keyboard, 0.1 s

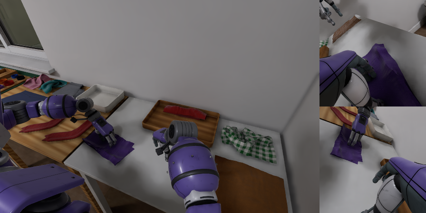R -10 557 424, 0 100 0, -51 0 86, 46, tips 15 5 124, 15 88 126, 6 43 74, -10 41 66. L -295 670 576, 0 100 0, -85 0 53, 50, tips 15 -14 124, 24 -79 125, 6 -79 125, -10 -40 66. Base. Camera 1468, -2 61 79, 100 3 0

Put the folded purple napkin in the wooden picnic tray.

L> f2
